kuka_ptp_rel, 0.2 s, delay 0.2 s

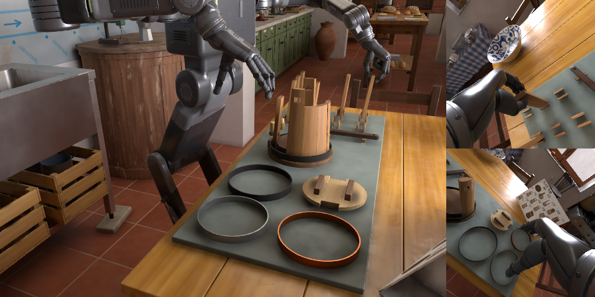R joints 83 89 -79 127 -94 56 -170, 369 -316 1093, 0 0 -100, 87 49 0, 96, tips 15 -12 123, 21 106 124, 4 106 125, -13 107 122, -28 104 102. L joints 91 84 -107 119 54 -59 63, 400 402 987, -9 -3 -100, -96 -27 10, 9, tips 15 -34 124, 24 -59 125, 6 -58 125, -10 -40 59, -21 -40 54. Torso joints 390. Base. Camera 876 -950 1315, -61 68 -41, 75 66 -2

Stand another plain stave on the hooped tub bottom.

L: PTP_REL {A1 0.69, A2 -0.01, A3 1.30, A4 0.66, A5 3.57, A6 1.66, A7 -8.03}
L: GRIP(0.0)
L: SET_ring({ring_x 0.1, ring_y -0.6, ring_z -1.2})
L: SET_little({little_x -0.4, little_y -0.8, little_z -1.8})
